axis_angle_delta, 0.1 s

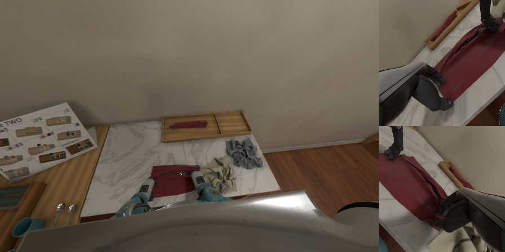R 252 -64 861, 5 1 -100, 99 13 5, 16, tips 16 34 123, 21 63 124, 4 66 124. L 244 155 859, 1 -1 -100, -100 9 -1, 45, tips 15 -17 124, 22 -77 126, 4 -77 125. Base. Camera 94 -9 1563, 60 -8 -79, -13 -99 0

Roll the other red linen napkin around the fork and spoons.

right position: 0.0 0.1 -0.4; rotation: -0.33 0.94 0.00 1.1; gripper: 2.5; thumb: -0.1 -0.7 0.1; index: 0.0 0.4 0.1; middle: 0.0 0.1 0.1
left position: 0.0 0.0 -0.3; gripper: 4.5; thumb: 0.0 0.0 0.0; index: 0.0 0.0 0.0; middle: 0.0 0.0 0.0
base: 0.0 0.0 0.0
